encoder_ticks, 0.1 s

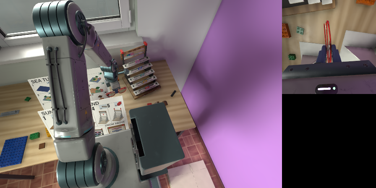R joints 99 42 -8 116 11 23 -126, -58 -434 149, -1 1 -100, -20 98 1, 15. Torso joints 594. Base. Head -104 57. Camera -94 82 869, -13 -52 -84, -97 25 0
3170,2524,1961,3364,2178,2314,609,15,594,0,0,2048,862,2699

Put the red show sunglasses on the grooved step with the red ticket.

3238,2557,1963,3309,2171,2336,542,13,595,0,0,2048,862,2699
